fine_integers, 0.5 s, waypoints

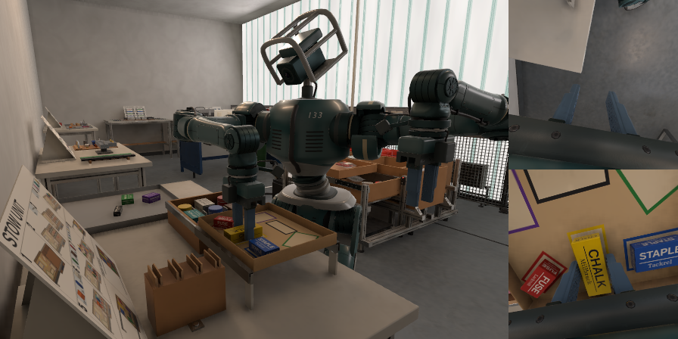R 495 25 880, -1 0 -100, 47 88 0, 38. L 401 372 984, 0 0 -100, -88 48 0, 40. Base. Camera 1072 376 1169, -85 -48 -21, -49 87 -1
49541,2497,87965,-7671,-30395,-9,3822,40099,37161,98356,16017,-27001,51,4027,0,0,0

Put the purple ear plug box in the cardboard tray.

48644,254,91981,-7407,-30444,-6,4122,40119,37174,98324,16016,-27002,49,4026,-4,-7,0
